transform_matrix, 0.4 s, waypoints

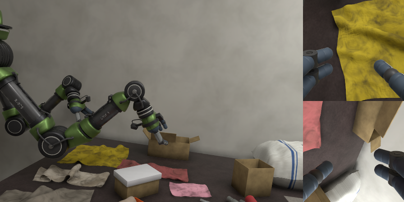R 676 -472 168, 76 26 -60, 25 73 64, 55, tips 0 -36 146, 12 35 147, -12 35 147. L 503 -94 121, 51 -35 -79, -72 -67 -17, 54, tips 0 36 146, 12 -35 147, -12 -35 147. Camera 80 -1264 444, 55 83 -14, 84 -54 8
right matrix: -0.597 0.254 0.761 0.676 0.637 0.727 0.257 -0.472 -0.488 0.638 -0.595 0.168; gripper: 0.055; thumb: 0.000 -0.036 0.146; index: 0.012 0.035 0.147; middle: -0.012 0.035 0.147
left matrix: 0.470 -0.721 0.510 0.503 -0.653 -0.672 -0.349 -0.094 0.594 -0.169 -0.786 0.121; gripper: 0.054; thumb: 0.000 0.036 0.146; index: 0.012 -0.035 0.147; middle: -0.012 -0.035 0.147

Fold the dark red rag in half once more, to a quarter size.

right matrix: -0.930 -0.280 0.237 0.665 -0.222 0.944 0.243 -0.458 -0.292 0.174 -0.941 0.169; index: 0.012 0.036 0.147; middle: -0.012 0.036 0.147
left matrix: 0.472 -0.720 0.509 0.503 -0.656 -0.673 -0.343 -0.094 0.589 -0.172 -0.790 0.121; gripper: 0.055; thumb: 0.000 0.037 0.146; index: 0.012 -0.036 0.147; middle: -0.012 -0.036 0.147
